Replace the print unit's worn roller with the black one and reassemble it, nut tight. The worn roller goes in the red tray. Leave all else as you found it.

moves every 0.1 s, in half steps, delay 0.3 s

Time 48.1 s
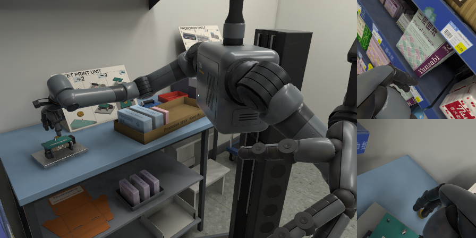C523 R374609472501600500424500565070t517503623i527590625m506590625r487540566e461577514 L525551305409540510492459591096t517513622i529394623m506393625r482393621e602589370

R498518496
R499538494500498502500
R500540496
R502530498
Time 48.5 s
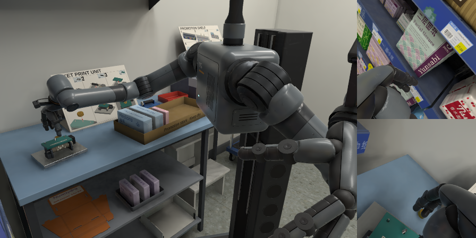C523 R374609471500600500424500565070t517503623i527590625m506590625r487540566e461577514 L525551304409540510492459591096t517513622i529394623m506393625r482393621e602589370

R500524498 L502500500
R500520500
R500512500
hold
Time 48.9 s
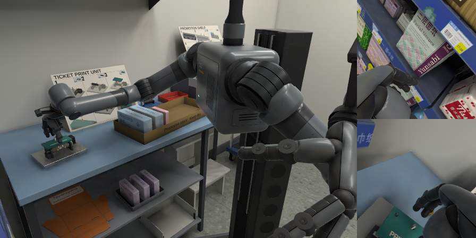C523 R374617470500600500424500564070t517503623i527590625m506590625r487540566e463580513 L525551305409540510492459591096t517513622i529394623m506393625r482393621e602589370

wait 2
Rt500506501i500496500m500495500
hold
Rt500506500i500496500m500495500
R500500502i500496500m500495500 L498498500
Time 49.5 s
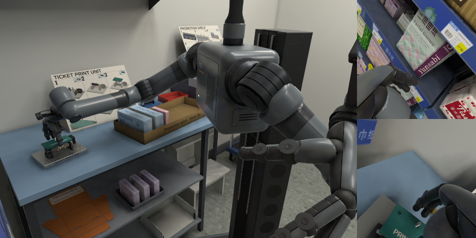C523 R374619470500600500424500564070t517503623i527590625m506590625r487540566e463580512 L525551304409540510492459591096t517513622i529394623m506393625r482393621e602589370

Rt500502500i500495500m500495500
Rt500504500m500495500 L500500500
Ri500495500m500495500
Rt500499500i500495500m500495500
